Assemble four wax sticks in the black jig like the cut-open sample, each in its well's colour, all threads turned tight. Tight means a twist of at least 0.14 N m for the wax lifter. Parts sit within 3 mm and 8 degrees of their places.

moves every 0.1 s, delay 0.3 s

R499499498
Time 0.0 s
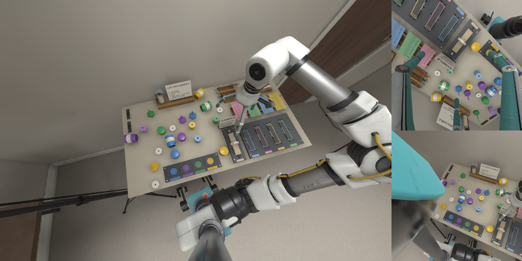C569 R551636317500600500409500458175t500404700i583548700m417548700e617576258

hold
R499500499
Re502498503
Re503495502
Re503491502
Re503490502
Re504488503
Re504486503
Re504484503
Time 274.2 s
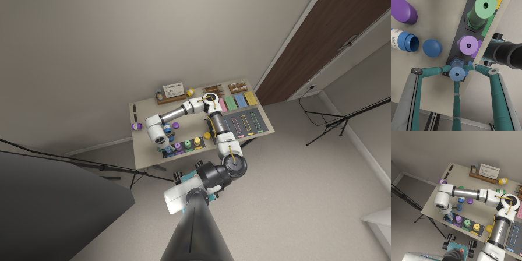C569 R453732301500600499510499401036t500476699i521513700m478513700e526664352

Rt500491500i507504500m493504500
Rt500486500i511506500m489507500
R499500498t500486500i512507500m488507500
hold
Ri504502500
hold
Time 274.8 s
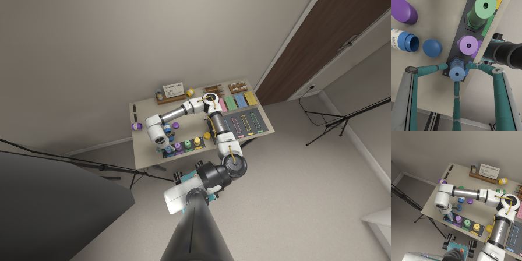C569 R453732301500600499510499401059t500464699i531518699m469518700e526664352

R500494499500499500500
R500486499500497500500
R502476504500491500500
R506469514501483499500
R513469530501475498500
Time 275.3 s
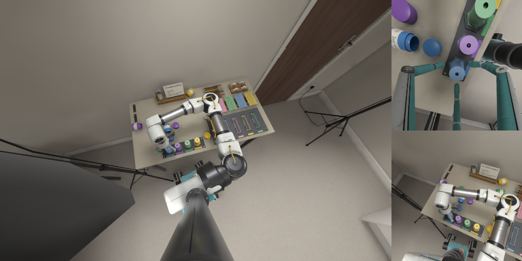C569 R453732301500600499511499401071t500458699i536521699m464521699e526664352

R521476549502467496500
R528485564502463496500
R532492572501460495500
R533496575501460495500
R533499575500459495500
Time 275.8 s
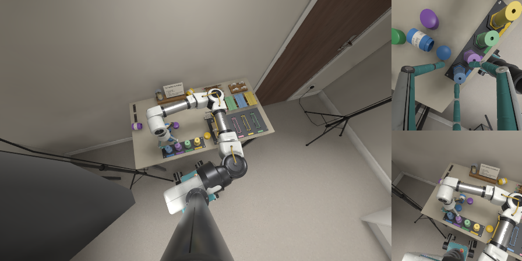C569 R459721315503600501545500411071t500458699i536521699m464521699e536656355

R533501575500459495500
R534502575500459494500
R534502575500459494500
R534502575499459494500
R533502575499459493500
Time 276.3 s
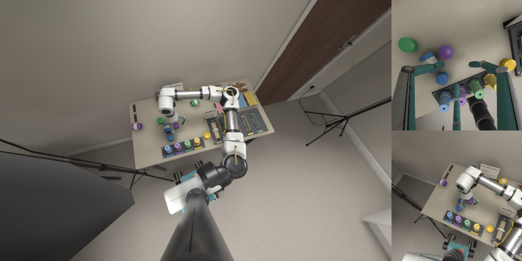C569 R473721346508600504586495448071t500458699i536521699m464521699e555653355

R533503575499459493500
R533504575498459493500
R533506575497459493500
R531508569497462493500
R527510559498467494500
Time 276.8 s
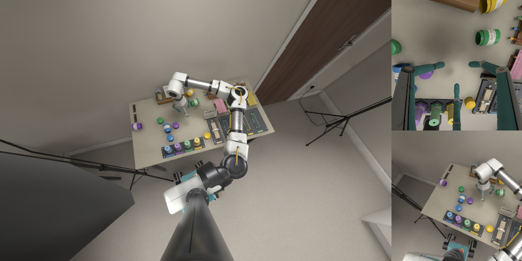C569 R486723378514599507599486503071t500458699i536521699m464521699e563651354

R520511544499474495500
R514511530499481496500
R507510517500488497500
R503509508500493498500
R501507502
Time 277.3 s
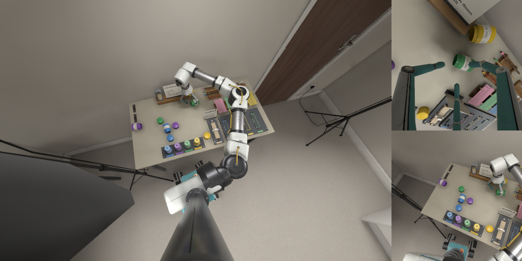C569 R497727401518598510587479545071t500458699i536521699m464521699e563651353

hold
hold
hold
hold
R500504499500499500500e500500500
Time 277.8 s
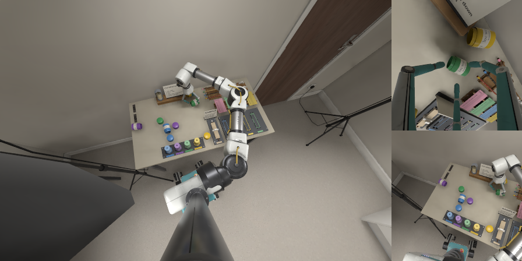C569 R498730403519598511584478550071t500458699i536521699m464521699e563652353

R500512500500498500500
R500525500
R499535499
R499534499
R499525499
R500515499
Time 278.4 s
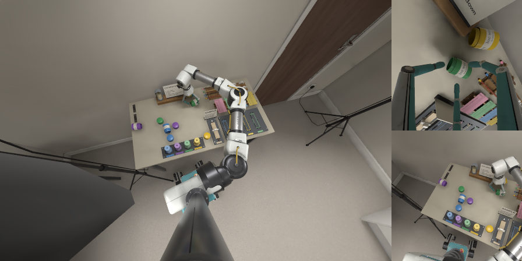C569 R498737404519598511583478551071t500458699i536521699m464521699e562654353

R500508498
hold
hold
hold
hold
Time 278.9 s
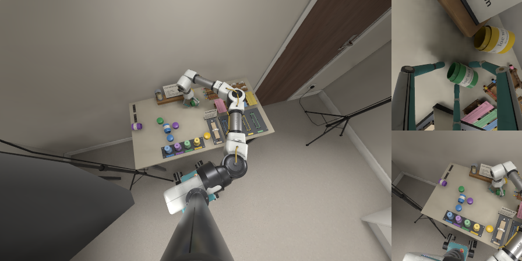C569 R498745404519598511583478551071t500458699i536521699m464521699e562658353

Rt500505500i496498500m504497500
hold
Ri496498500m504497500
Rt500504500i496497500m504498500
Rt500502500m504498499
Rt500506499i491495498m509495498
Rt500509498i486493497m514492497
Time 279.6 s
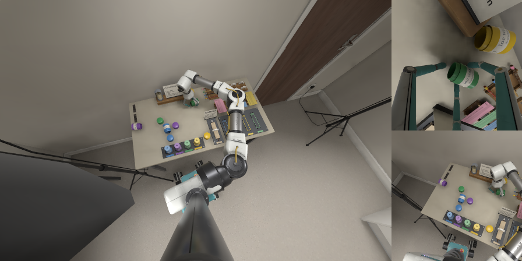C569 R498745404519598511583478551062t500463699i533519699m467518700e562658353

Rt500510498i484492497m516492497
R499495499t500506499i485494497m515494497
R499488499t500493502i498504501m502505501
R499478496499499502500i498506501
R499468490497499505500i497506501m502507501
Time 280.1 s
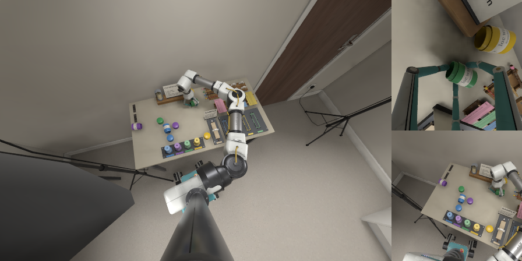C569 R498745404519598511583478551048t500474697i531513699m469512699e562658353

R498464477494500511500i496503500m503503500
R496466460489500518500i495501499m504501499
R494472446485500524500
R493478438482500527500i495499499m505499499
R492486434481500529500i495498499m506498499
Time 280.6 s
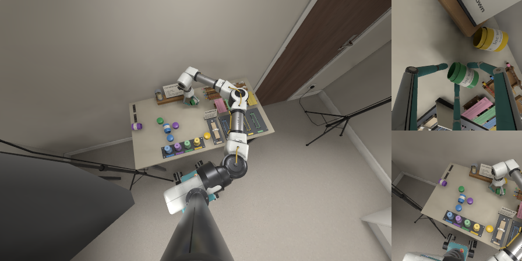C569 R497736401514599509583484553059t500467699i532519700m468520700e566655353

R491494432481500529500i494498499
R491502431481500530500i494497499m506497499
R490508431481500530500i493497499m507497499e550524467
R491511437482500528500m507497499
R492512446484501524500
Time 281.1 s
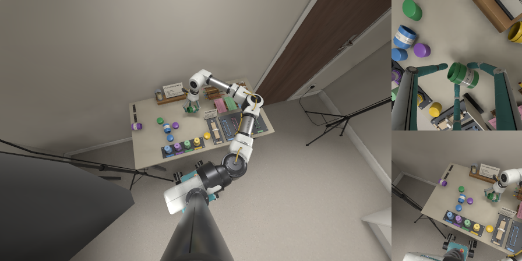C569 R491729373474595484581530551058t500466699i531519700m468519700e591662343

R493512459488501519500i492498498m508497498
R495511471491500514500
R496510481494500509500
R498509489i491498498m509498499
R499506494m509499499
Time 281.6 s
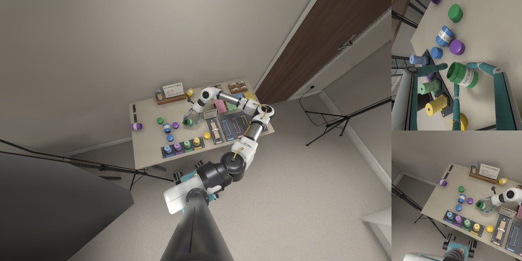C569 R486732351446577466565563541057t500466699i531518700m469517700e603669333

R499504497
Ri491498499m510499499
Ri490498499
Rm511498499
hold
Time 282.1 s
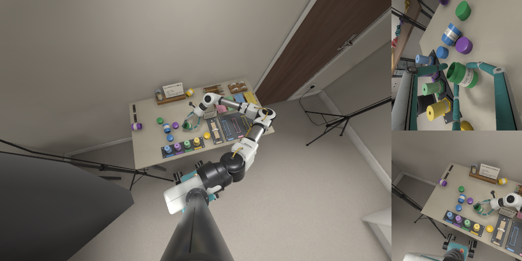C569 R485735346440571462560571538057t500466699i531517699m469517700e605671331

Ri489498498m511498498
Rm511498498
R500499499m512498498
R500502499i488498498
R500506499
R500506499
R501504499i487497497m513498497
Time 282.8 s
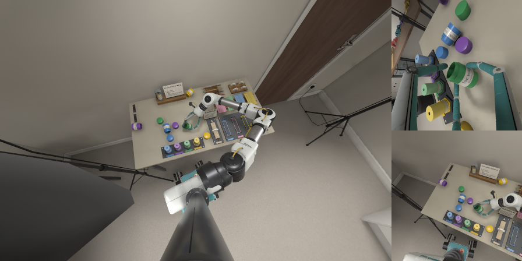C569 R485735346440571462560571538056t500466699i531517700m469517700e605672331

R503501501501500499500
R505500502502500497500
R505500502504500493500i486498498
R504501501507500489500m514499497
R501501499511500483500
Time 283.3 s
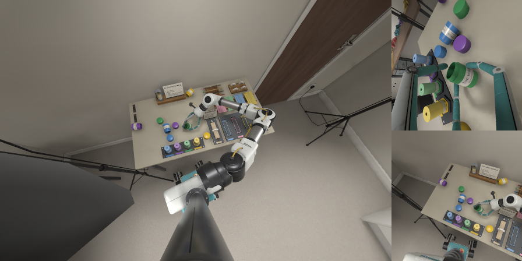C569 R486738347441572463561570538056t500466699i531516699m469517699e605672331

R498502497514500477500i485499498m514499498
R496502496517500472500
R494503496519500469500
R493503496520500469500i484500498m514499498e448483534
R493503496519500470500
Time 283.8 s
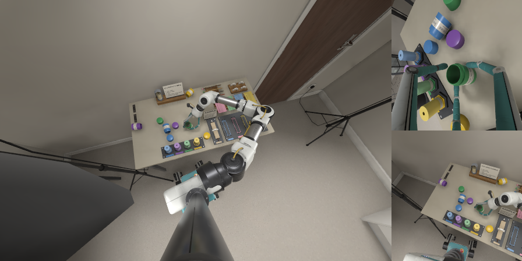C569 R488739348457586472573551546056t500466699i531516699m470517699e602669334

R494502497516500476500
R495501498512500483500i484499497m515498497
Ri484499497
Rm516498497
hold
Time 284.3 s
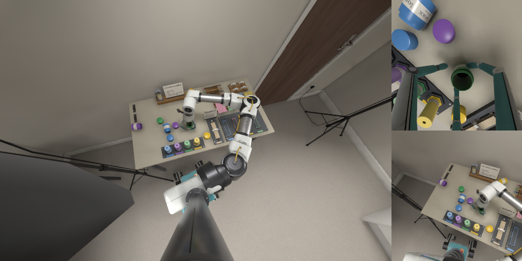C569 R489742348496600497584505553056t500466699i530517700m469518700e580662348

hold
Ri483499497m517498497
hold
Rt500494500i489502497m512501497
Rt500488500i495505498m506504498
Ri496506498m504505498
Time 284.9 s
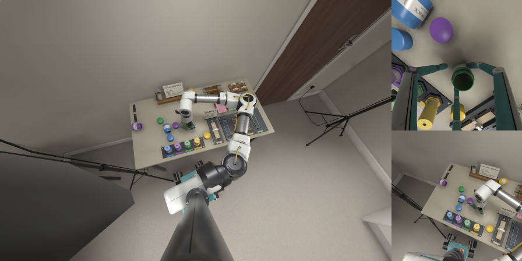C569 R489742348499600500585501553056t500466699i530517700m469518700e577662349

Ri497505499m502504499
Ri499502499m501502499
Ri500501500m500501500
Ri501500500m499500500
Ri502500500m498499500
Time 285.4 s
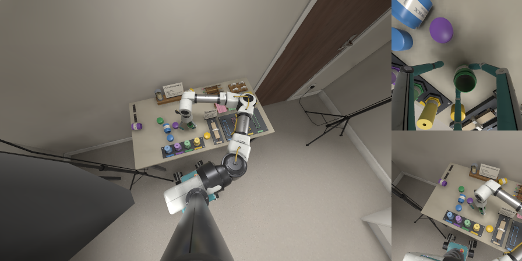C569 R489742348499600500585501553070t500455699i532525698m468524698e577662349

Ri504499500m497499500
Ri506498501m495499501
Rm495500501
Ri503499501
R501498499
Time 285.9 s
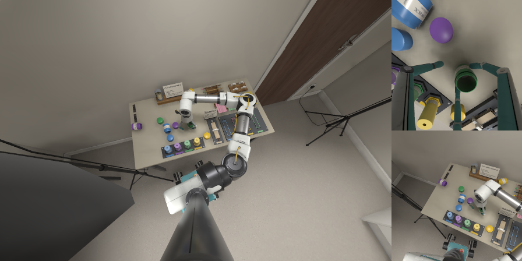C569 R488742348499600500585501553074t500455699i536524699m464523699e577662349

R503496500m499500500
R507494503
R511491505
R512490507
R511491506
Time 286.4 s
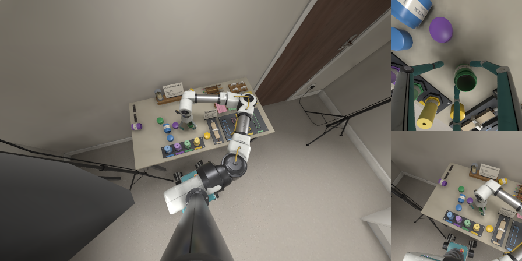C569 R489741348499600500585501553077t500455699i539523700m461523699e578662349

R507493504
R504496502
R502497500
hold
hold
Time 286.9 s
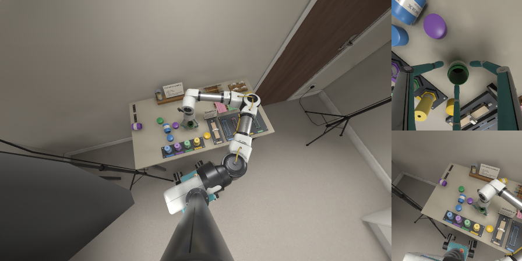C569 R493739351499600500585501553077t500455699i539523700m461523699e582660348

hold
Rt500503500i498498500m502498500
Rt500505500i496497500m504497500
Ri496497500
Rt500505500i495498500m504498500
Rt500505500i495498500m504498500
Rt500505500i495498500m504498500
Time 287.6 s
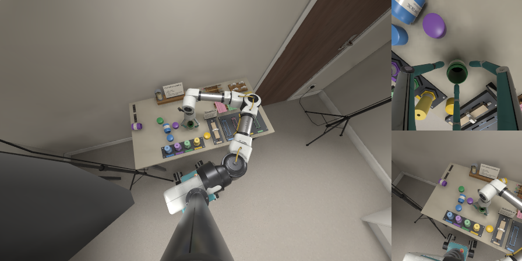C569 R494738351499600500585501553071t500458699i537521700m463521699e582660347

Rt500505500i495497500m504498500
Rt500505500i495497500m504498500
Rt500505500i495497500m504498500
Rt500505500i495497500m504498500
Rt500500501i499499500m504497500
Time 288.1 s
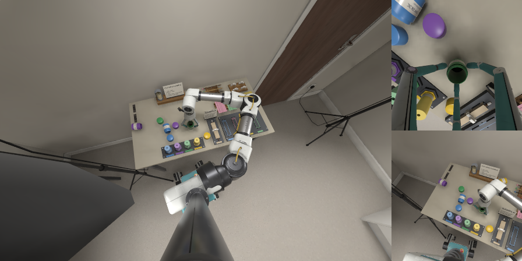C569 R494738351499600500585501553056t500466699i529517700m469518699e582660347

Rt500507498i490494497m509495498
Rt500522493i472484490m527484491
Rt500536487i456475480m543476481
R499498499t500538486i453472477m547472478
R499492497t500536487m547471477
R499484494500499500500
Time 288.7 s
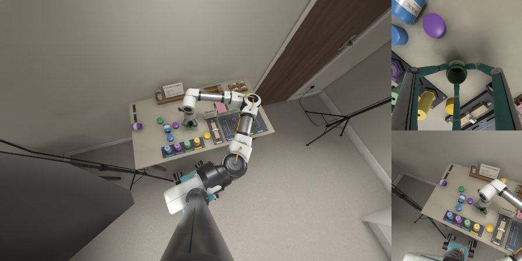C569 R494738351499600500585501553047t500471698i525516699m473516699e582660347

R498474486500498500500
R497467477500497499500
R495460465500496499500
R493456456500495499500
R493454450500494500500e489480504
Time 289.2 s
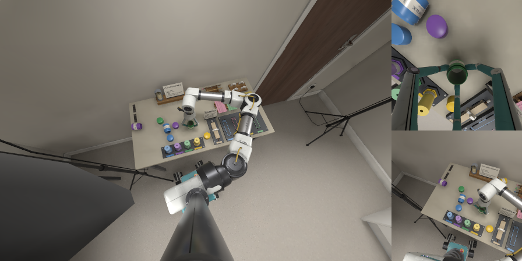C569 R493733349499600500584501554046t500472698i525516699m473517699e582658348

R493455447500494500500e485479505
R492462442500494500500e480482507
R491473439500495500500e474486508
R492486444499495499500
R494496453499496499500
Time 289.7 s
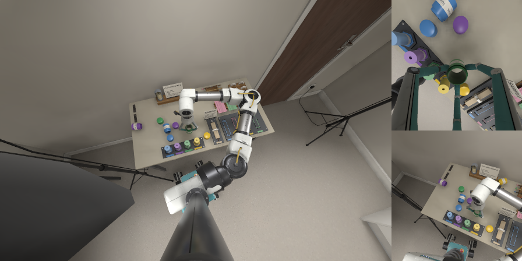C569 R491718334499600500580500560046t500472698i525516699m473517699e578652350

R496505466
R497510478499498500500
R499510488
R499508494
R500505497
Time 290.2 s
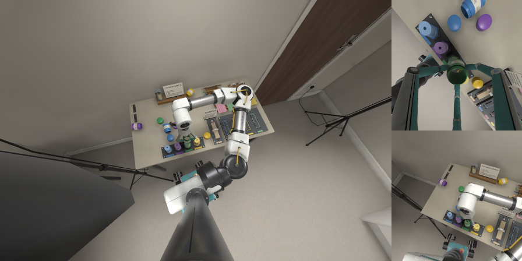C569 R489713312500600500576500565046t500472698i525516699m473517699e566649353

hold
Rt500534488i453472477m546469477
R499500499
hold
Rt500535488i455472477m548471476
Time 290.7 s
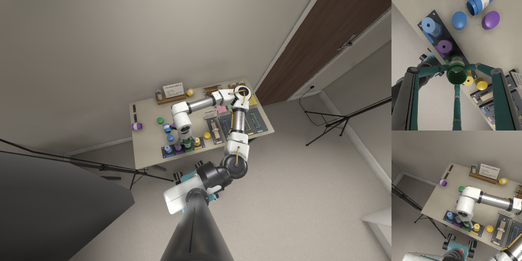C569 R489716311500600499575501566046t500472698i525516699m473517699e566650353

hold
hold
R498500498501500499500
R497501498502500498500
R496502498502500497500
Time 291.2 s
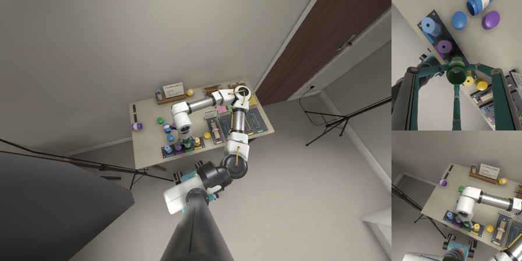C569 R488716311500600499575501566046t500472698i524516699m473516699e566651353

R497504498
R498505499
R499506499
R499506498
R499507498
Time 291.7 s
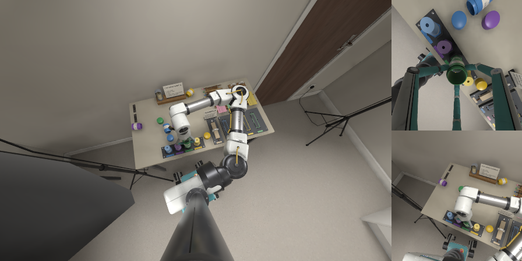C569 R488717311502600501575498566046t500472698i524516699m473516699e562651354

R499505498
R500503499
hold
hold
hold
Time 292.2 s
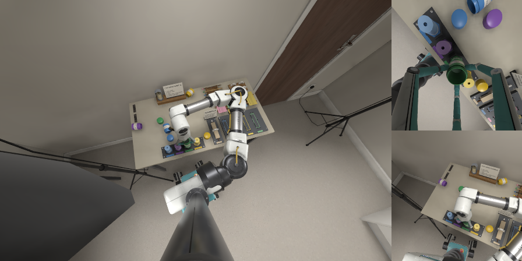C569 R488720311503600501575498566046t500472698i524516699m473516699e562652354

R499503498
R499508498
R499515498t500534488i455471477
R499520499
R500524499
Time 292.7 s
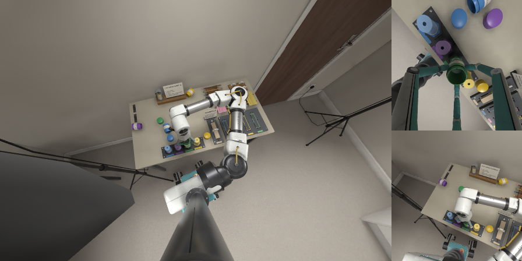C569 R488721311502600501575497566046t500472698i524516699m473516699e562653354

R500524499
R500521498
R499516498
R499513499
R499511499
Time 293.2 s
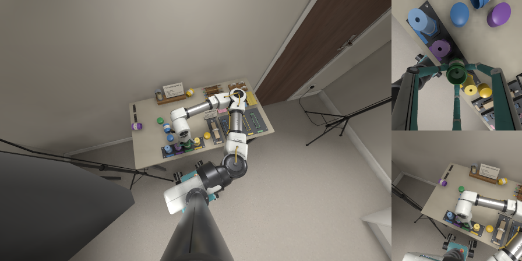C569 R488730311503600501575498566046t500472698i524515699m473516699e562658354

R499509499
R499509499
R499509499
R499509499
R499509499
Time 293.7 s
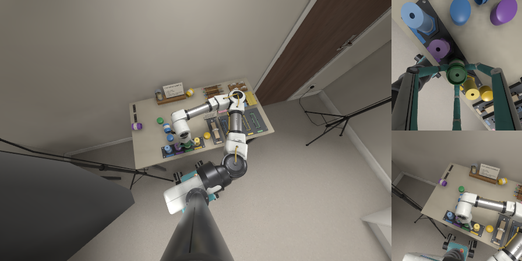C569 R488734311503600501575497566046t500472698i524515699m473516699e562660354

R499508499
hold
Rt500536487i454473478m546472479
R499503499
R499500499
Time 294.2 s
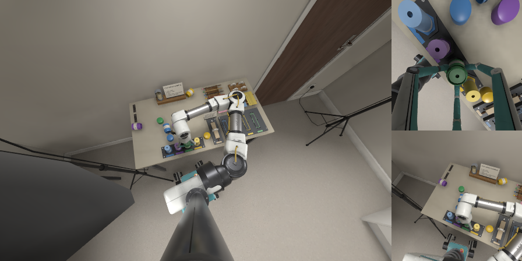C569 R487735311502600501575497566046t500472698i524515699m473517699e562661354

R499498499
R499497499
hold
hold
hold
hold
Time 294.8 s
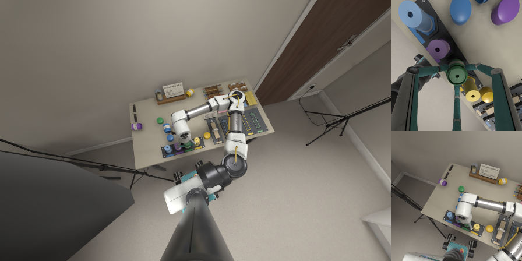C569 R488735311503600501575497566046t500472697i524516699m473517699e562661354

R499498499
R499497499
hold
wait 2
Rt500527492i465478485m536478486
Rt500509498i487492497m513492497
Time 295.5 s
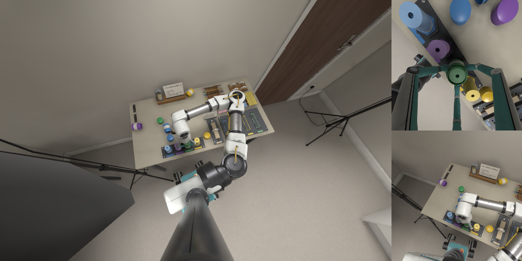C569 R488734311503600501575497566046t500472697i524516699m473517699e562660353

Rt500499500i501500500m499500500
Rt500499500i501501500m499501500
Rt500499500i501501500m499501500
Rt500498500i501501500m499501500
Rt500494500i506503500m496502500
Rt500487501i512505500m490505500
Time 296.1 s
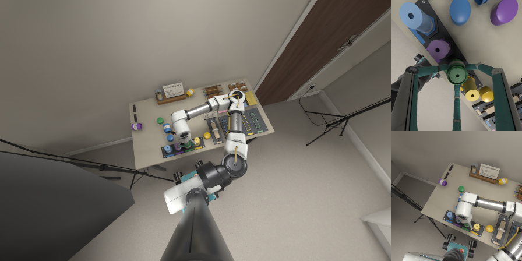C569 R488734311503600501575498566051t500470698i527517700m470519699e562660353

Rt500488501i511505500m490505500
Rt500492501i507503500m494502500
Rt500497501
hold
R499498498t500499500i501500500
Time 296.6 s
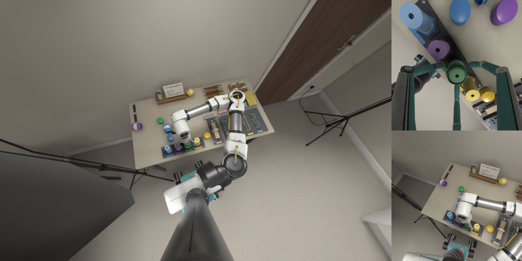C569 R488734311502600501575498566076t500457699i538522700m461524699e562660353

R499492498
R499482499e503487501
R500468499500499501500
R500457503500498502500
R501458522500497505500
R502465545499496507500
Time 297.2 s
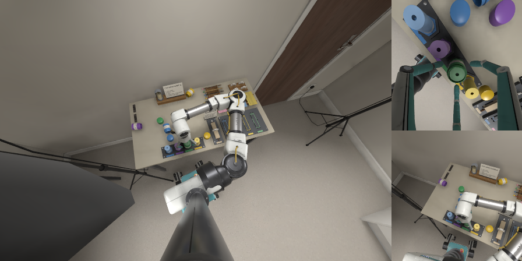C569 R488729311502600501575498566079t500454699i539523700m460523699e562657354

R503476563499496508500
R504484573499496509500
R503490576499496509500
R503493577500495509500e539502484
R503495577500495509500
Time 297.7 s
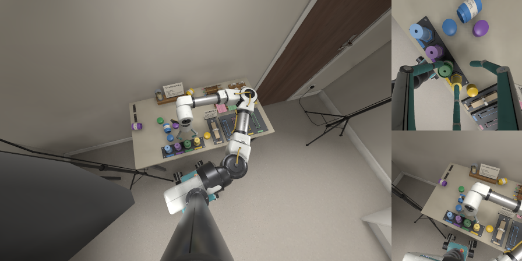C569 R488716325494600500572504569079t500454699i539523700m460523699e574652351

R504496578501495510500
R503497578501495510500
R504497578501495510500
R503497577501495509500
R503497577501496510500
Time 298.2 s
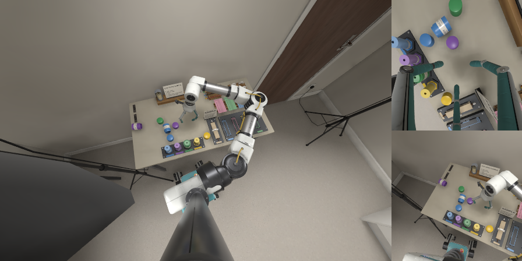C569 R487715360480598497566516574079t500454699i539523700m460523699e588654345

R503498577501496510500
R503498577501496510500
R503499578502496509500
R503501577502496509500
R503505576502496509500
